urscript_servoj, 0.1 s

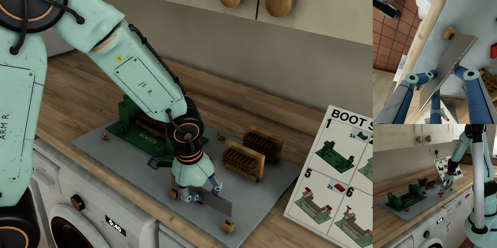R joints 21 5 132 19 23 -38, 366 -123 70, 25 -1 -97, 97 0 25, 19, tips 0 -2 145, 22 13 146, -20 14 147. Torso joints 280. Base. Camera -124 -482 658, 65 54 -53, 64 -77 2
servoj([0.3685, 0.0910, 2.3084, 0.3342, 0.3962, -0.6570])
rq_move(221)
set_thumb([0.000, -0.002, 0.145])
set_index([0.022, 0.013, 0.146])
set_middle([-0.020, 0.014, 0.147])
set_torso([0.280])
set_base([0.000, 0.000, 0.0000])

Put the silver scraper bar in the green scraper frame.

servoj([0.2975, -0.0418, 2.4083, 0.5148, 0.2619, -0.7653])
rq_move(216)
set_thumb([0.000, 0.015, 0.133])
set_index([0.017, 0.009, 0.147])
set_middle([-0.020, 0.008, 0.146])
